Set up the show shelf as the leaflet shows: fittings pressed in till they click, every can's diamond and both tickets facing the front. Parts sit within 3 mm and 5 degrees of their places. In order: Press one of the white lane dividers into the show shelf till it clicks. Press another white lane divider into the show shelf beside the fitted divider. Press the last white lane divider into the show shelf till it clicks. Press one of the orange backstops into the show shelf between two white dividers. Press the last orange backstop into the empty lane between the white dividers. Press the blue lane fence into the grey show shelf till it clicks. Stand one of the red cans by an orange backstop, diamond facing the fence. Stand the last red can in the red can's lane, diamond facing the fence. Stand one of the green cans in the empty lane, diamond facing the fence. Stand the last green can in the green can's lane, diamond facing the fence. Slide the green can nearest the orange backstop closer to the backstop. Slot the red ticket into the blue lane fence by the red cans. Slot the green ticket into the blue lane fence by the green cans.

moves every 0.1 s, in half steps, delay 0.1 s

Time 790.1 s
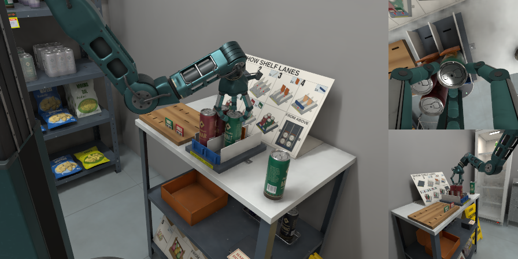C529 R531610474510599511486512402047t500464652i528516652m476514652e462577437

Ri476482488
Ri476482488
Ri476482488
R502496500496502502500i476482488
R502498500i477482488
R502504500i477482488
R500506498498500500500i477482488
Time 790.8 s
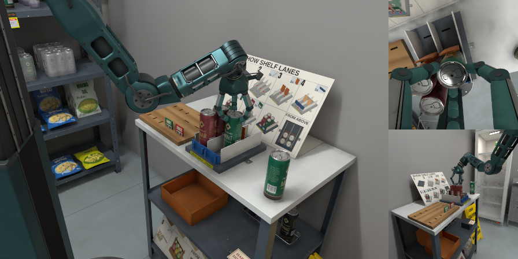C529 R531610474509599509485510402047t500464652i528516652m476514652e462577438

Ri477482488
Ri477482488
R500506498i477482488
Ri477482488
Rt500511497i488490495m512493495
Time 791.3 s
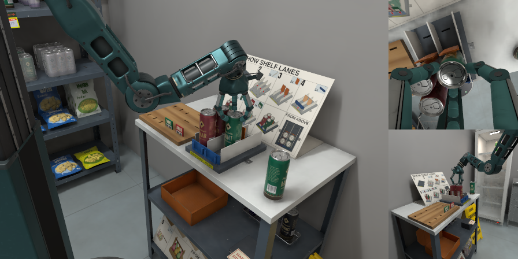C529 R531610474509599508485510402047t500464652i528516652m476514652e462577438

Rt500501500i499500500m501500500
Rt500499500i501500500m499500500
R500504498t500499500i501501500m499501500
Rt500498500i501501500m498501500
Rt500498500i502501500m498501500
Rt500496500i504503500m492504500
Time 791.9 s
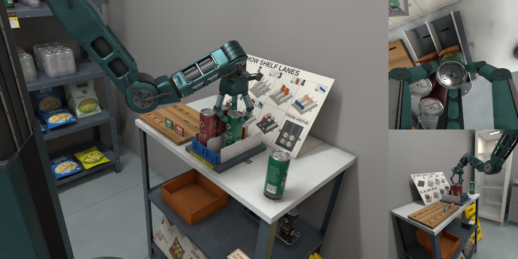C529 R531610474509599508485509402052t500461652i530517653m474515652e462577438

Rt500496500m492504500
hold
Rt500505500i495497500m504498500
Rt500505500i495497500m504498500
Rt500505500
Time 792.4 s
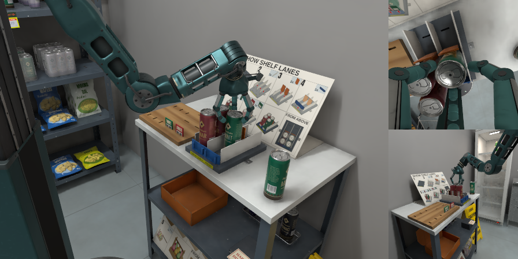C529 R531610474509599508485509402059t500459653i532518653m469518652e462577438

Rt500499500i495497500m504498500
hold
Ri500500499m504498500
Ri501501500m504498501
hold
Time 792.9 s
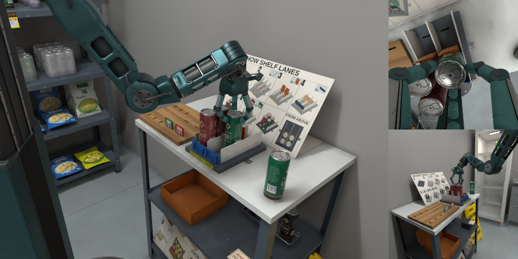C529 R531610474509599508485509402053t500459653i528516653m474515652e462577438

Rm504498500
Rm505497500
Rt500504499i495497498m505497498
Rt500512497i485491494m514492493
R500500500t500520495i477487490m522487488
Rt500521493i476486488m524486486
R500496500t500521494i476486489m522487487
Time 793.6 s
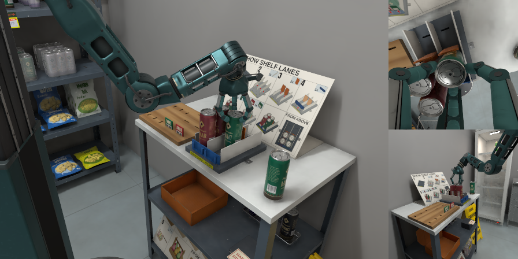C529 R531611474509599508485509402046t500460652i527516652m479512652e462577438

R498492498
R498490498i477486489
R498492496500496500500
R498496496500494500500
R498500498
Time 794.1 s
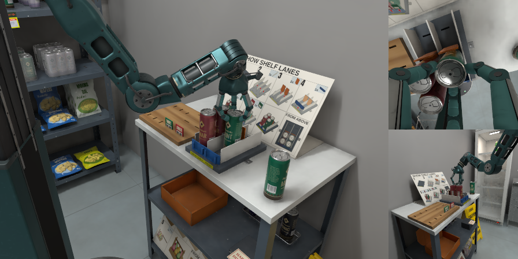C529 R530610474509599508486509401046t500461652i527515652m480512652e462577438

R498504500
R498506500
R500504500
hold
hold
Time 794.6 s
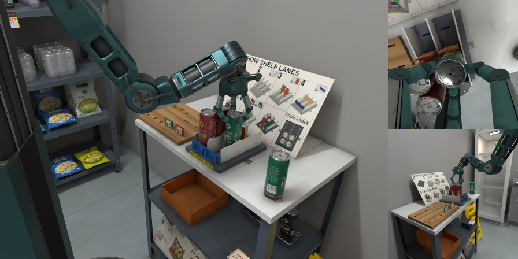C529 R530611473509599508487509401046t500461652i527515652m480512652e462577438

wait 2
R498502502
hold
Ri477486489m521487488
hold
R502502500
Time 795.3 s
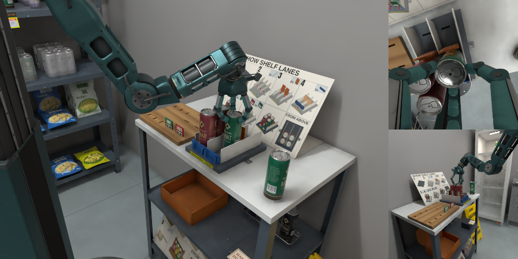C529 R530611473509599508487509401046t500461652i527515652m480512652e462577438

Rt500516496i482489493m516490492
Rt500505499i494496498m506496498
R500500500t500499500i501500500m499500500
Rt500499500
R502500502t500499500i501501500m499501500
Rt500498500i502501500m498501500
Rt500497500i503502500m497502500
hold
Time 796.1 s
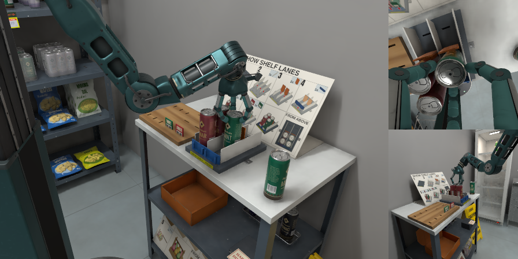C529 R530611474509599508487509401052t500458652i529517652m477513652e462577438

R500498500t500500499m498501499
Rt500502500
R500498500t500501500i503502500m497502500
R500486500t500497500i507504500m490506500
R500470498t500498500m488507501
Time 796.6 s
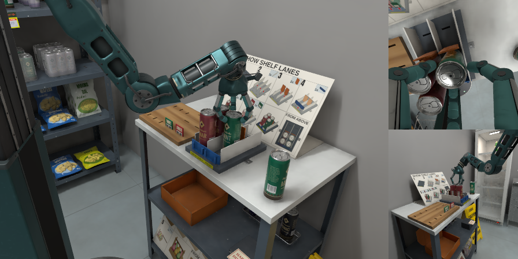C529 R530610474509599508487509401057t500457652i532519652m474515652e462577438

R502462496500504500500
R503460492502508502500
R512462473502518502500
R525470450500530502500
R537484425502546502500
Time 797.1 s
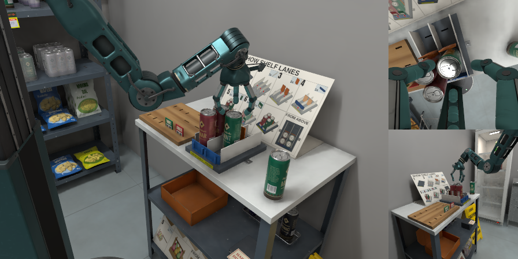C529 R531601471509599508480510403072t500455652i538522652m462522653e465575437

R546494407502562502500
R549504396502570502500
R551512396504574502500
R551520398504572502500
R549526400502566500500
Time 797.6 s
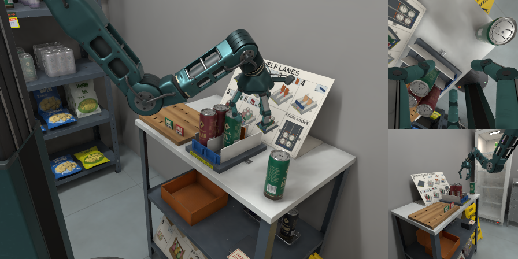C529 R544600446510599506429511430072t500455652i538522652m462522653e467575429

R546530407502556500500
R539530419502544500500
R528524442500530498500
R518518465498516498500
R509510483
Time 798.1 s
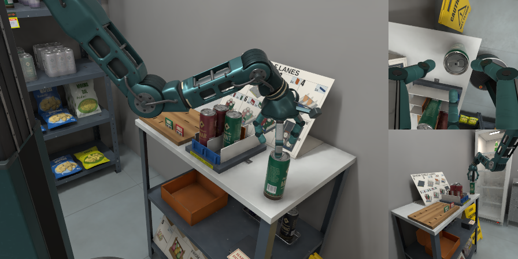C529 R555607423511599504405512471072t500455652i538522652m462522653e469573423

R502504496500502500500
hold
hold
R500512502498500498500t500502500i498499500m503499500
R502524504t500505500i496498500m504497500
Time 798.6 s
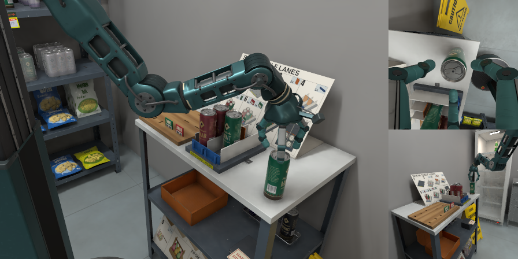C529 R556608421512599503404512474072t500455652i538522652m462522653e470572422

R500530504498498500500
R500526502t500504500i496498500m505497500
R500518500t500504500i496498500m505497500
R500510500t500504500i496498500m505497500
Rt500504500i496498500m505497500
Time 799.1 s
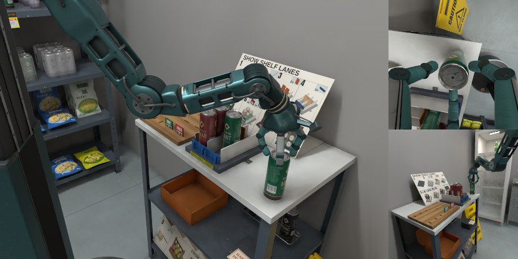C529 R556615421512599502405512473060t500461652i534519652m468519653e468573423

Rt500504500i496498500m505497500
Rt500504500i496498500m505497500
Rt500504500i496498500m500500499
Rt500503499i495497499m506497498
Rt500511497i486492495m516491494
Rt500518494i478487490m525486489
R500496500t500519493i476486489m526485488
R496482504500498500500m525486488
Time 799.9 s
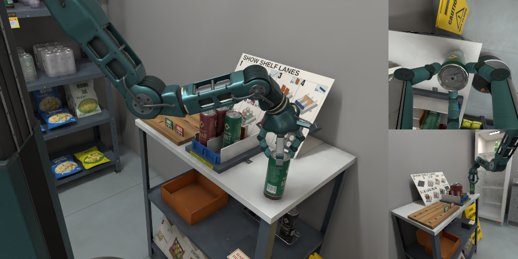C529 R556615421512599502405512473048t500467652i529516652m473515652e468573423

R491464511500492500500
R474452532500482500500
R455446553500470500500
R441448570498456502500
R433450581498444502500
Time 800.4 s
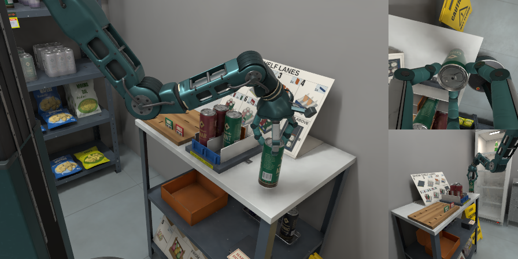C529 R552608426512599503408512464047t500467652i528516652m474515652e466575424

R427456585500434504500
R427458585500426504500
R425462583502422502500
R425466577502424502500
R434478565502436500500
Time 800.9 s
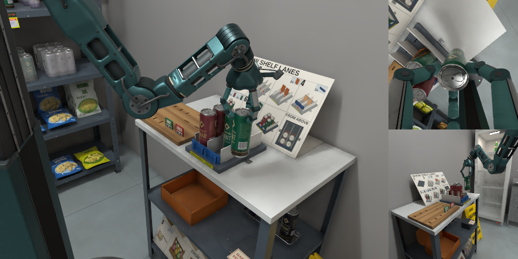C529 R531595450507599508450510414047t500467652i528516652m474515652e464577429

R447490554502452500500
R464506534502470502500
R481516517502482502500
R492514507
hold
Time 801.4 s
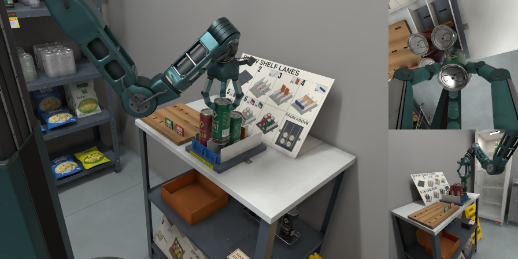C529 R519594462503599511487511401047t500467652i528516652m474515652e462578433

hold
hold
hold
hold
R500500504500498500500
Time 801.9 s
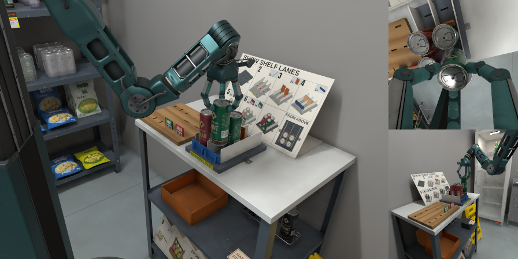C529 R519595463503599511488511401047t500467652i528516652m474515652e461578433

R503502508500496500500
R503504510
R501506510500498498500
R500514506500494498500
R500522502500492500500
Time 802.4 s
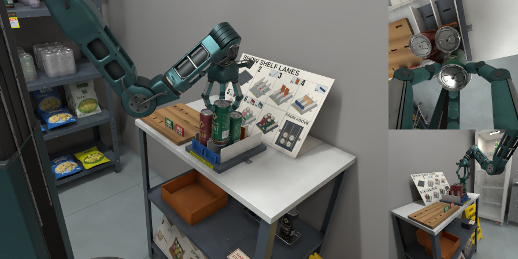C529 R519597465503599511491511401047t500467652i528516652m474515652e461578434

R500530500502492500500
R500532498502494500500
R500532498500494500500
R500528500500494500500
R500524502500496500500
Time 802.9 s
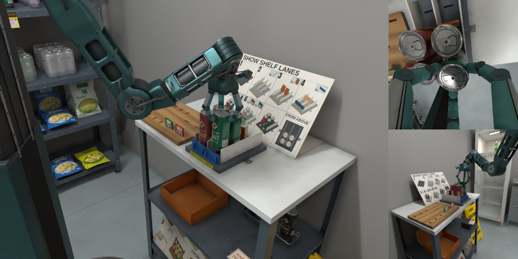C529 R519606465502599512498512401047t500467652i528516652m474515652e459579433

R500520500
R500516500500498498500
R500510500
R498504500500500500500
hold
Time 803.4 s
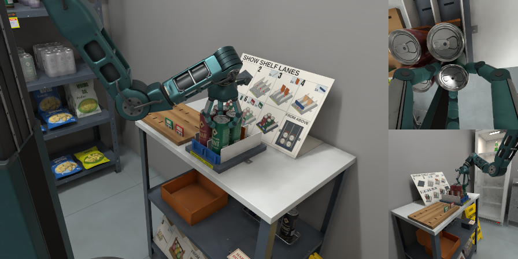C529 R520611465502599512500512401047t500467652i528516652m474515652e457580433

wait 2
Rt500510497i487493496m513493496
Rt500501500i499500500m501500500
R500498500t500499500i501500500m499500500
Rt500499500i501501500m499501500
Rt500498500i501501500m499501500
Rt500498500i502501500m498501500
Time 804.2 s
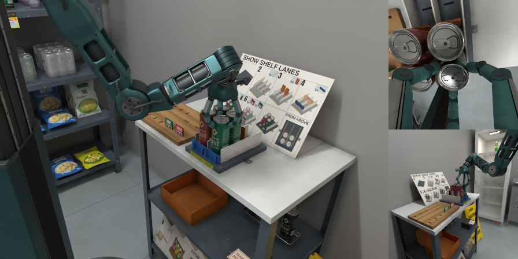C529 R519611465502599512499512401052t500465652i531518653m472516653e457580433

Rt500495500i505503500m494503500
Rt500495500i503502500
Rt500498500
R500496500
R500484500
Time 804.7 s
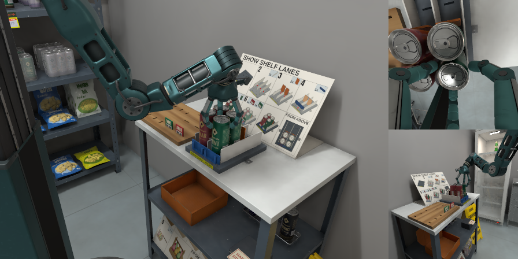C529 R519611465502599512499512401063t500460653i534520653m466520653e457580433

R500468500500502500500
R502458502498510506500
R506456506497522512500
R523464516491540521500
R540476527488556527500
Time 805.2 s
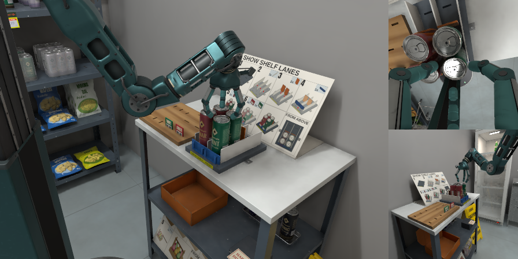C529 R520601466497599510486509401062t500460653i534520653m466520653e461578434

R549492539486560527500
R547508541486556525500
R532522528487540517500
R517530515491524509500
R504520506
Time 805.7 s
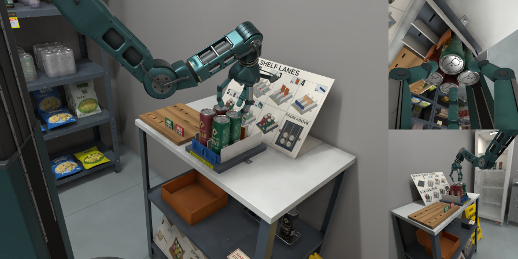C529 R531602475478597503443489418062t500460653i534520653m466520653e474568442

R500506500
hold
hold
R502506500500502500500
R502514502502504500500
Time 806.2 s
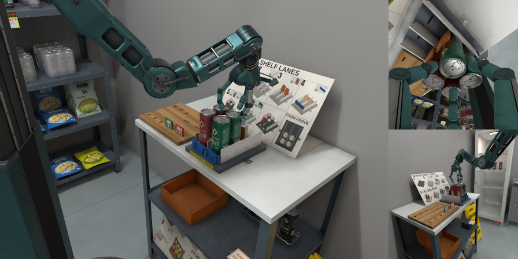C529 R531604475478597502441489420062t500460653i534520653m466520653e474568443

R502524500
R500532500500502500500
R500528500
R500520500
hold
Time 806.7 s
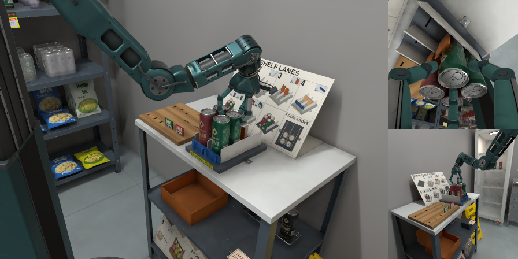C529 R531611475478597503439489421062t500460653i534520653m466520653e472569442

R500502500
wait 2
Rt500505500i495497500m505497500
hold
Rt500505500m505497500
Rt500505500i495497500m502499500
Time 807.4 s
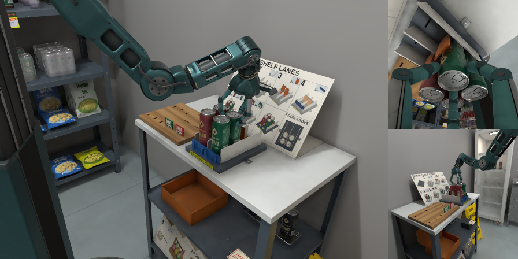C529 R531612475478597503439489421054t500465653i530517653m469518653e472570442

Rt500505500i495497500m501500499
Rt500503499i496497498m506497498
Rt500510496i486492494m516491494
Rt500518493i478487489m525486489
R500498500t500520492i475486488m527485488
R502494500
R504490500500498500500
R504490502500494500500
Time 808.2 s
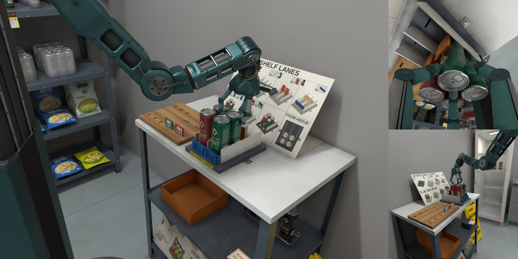C529 R532612475478597503439489421048t500468652i528516652m471516652e472570442

R502494502500494500500
R500502500
hold
R500502498
R500502498
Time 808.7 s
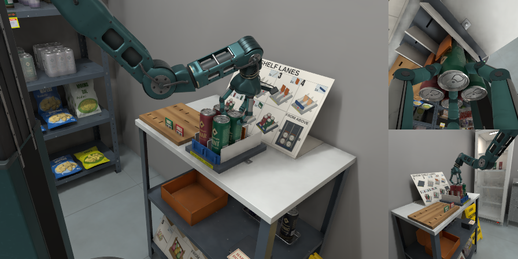C529 R532611475478597503442489419048t500468652i528516652m471516652e473569443

hold
hold
R498496500500500498500
R496494500502500496500
R498498500502500496500
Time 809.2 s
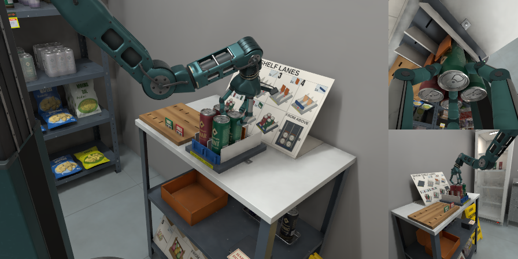C529 R532612475478598503442489419048t500468652i528516652m471516652e472569443

R500504500500500498500
R500504500
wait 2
Rt500510497i487493496m513492496
Rt500499500i499500500m501500500
R498502500i501500500m499500500
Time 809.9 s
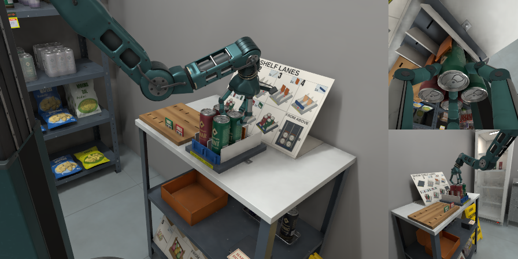C529 R532612475480598503442491419049t500468652i528516652m471517652e471570442

Rt500499500i501501500m499501500
R498502500t500499500i501501500m499501500
Rt500498500i502501500m498501500
Rt500495500i505503500m496502500
Rt500494500i504502500
hold
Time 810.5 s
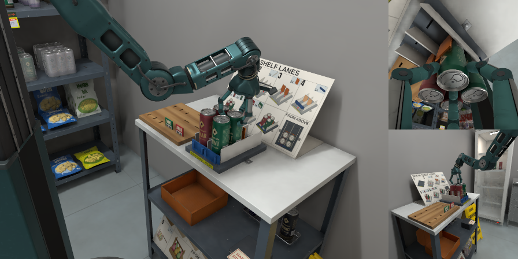C529 R532612475480598503442491419055t500464652i531518652m468518653e471570442

Rt500499500
Rt500504500i496498500m505497500
Rm505497500
Rt500504500i496498500
Rt500504500i496498500m505497500
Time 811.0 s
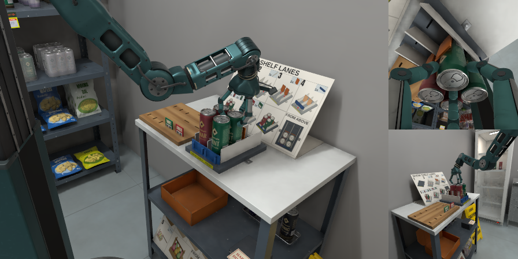C529 R532612475480598503442491419056t500463652i531518652m470518653e471570442

Rt500504500i496498500m505497500
Rt500499500i500500499m505497500
Rt500504499i495497498m505497498
Rt500512497i485491495m514492494
Rt500520493i477486490m522487489
Rt500521493i475485489m524486488
R498498500i476486489
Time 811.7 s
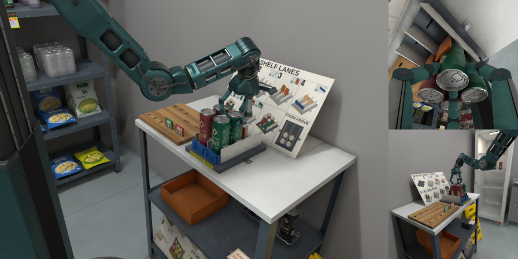C529 R532612475480598503442491419049t500465652i529517652m474515652e471570442

R496494498t500520493i476486489
R496490498
R496490498
R496496498500502500500
R498502498
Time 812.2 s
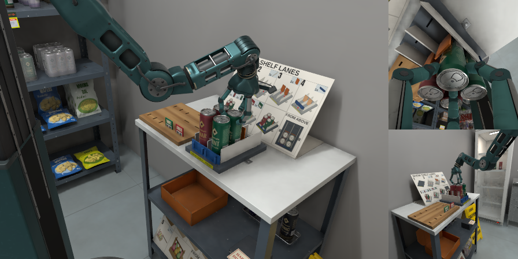C529 R531611475480598503442491419048t500466652i528516652m474515652e471570442

R500504500
R500504500
R500504500
hold
hold
